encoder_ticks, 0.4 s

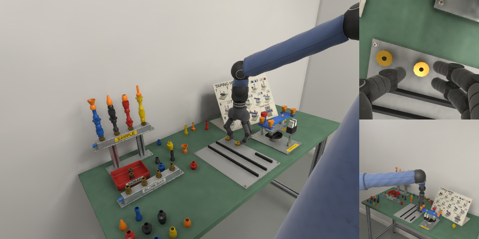R joints 101 41 -123 92 -64 7 -66, 815 -338 901, 0 0 -100, -90 -44 0, 42, tips 0 -33 177, 15 31 178, -15 32 178. Torso joints 771. Base. Camera 40 272 1495, 84 -32 -44, -39 -92 -7
3202,2516,644,3098,1322,2129,1298,42,0,-33,177,15,31,178,-15,32,178,771,0,0,2048

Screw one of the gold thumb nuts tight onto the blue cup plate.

3181,2514,642,3089,1337,2117,1293,42,0,-33,177,15,32,178,-15,32,178,771,0,0,2048
